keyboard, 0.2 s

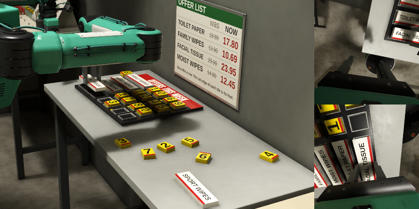R -232 637 1862, -1 100 1, -87 -1 -49, 43. L -405 543 1965, 0 100 -1, 49 -1 -87, 80. Base. Camera 695, 1 37 93, 100 -2 0

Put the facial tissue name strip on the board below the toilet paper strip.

R> d1 s1 x9
